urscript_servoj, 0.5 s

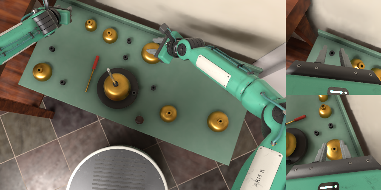R joints 79 30 -117 72 128 -23 -52, 709 -114 86, 26 58 -77, 91 -41 0, 38. L joints 72 27 -107 57 51 -29 57, 837 257 69, 64 -4 -77, -6 -100 0, 36. Torso joints 691. Base. Camera 368 -99 1081, 14 1 -99, 9 -100 1
servoj([1.3789, 0.5253, -2.0406, 1.2573, 2.2332, -0.4031, -0.9152]) # right
rq_move(168) # right
servoj([1.2617, 0.4776, -1.8713, 0.9901, 0.8922, -0.5110, 1.0022]) # left
rq_move(171) # left
set_torso([0.691])
set_base([0.000, 0.000, 0.0000])

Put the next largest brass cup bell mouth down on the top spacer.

servoj([1.2880, 0.4992, -2.0009, 1.1787, 2.2557, -0.3954, -0.9980]) # right
set_base([0.000, 0.000, -0.0003])
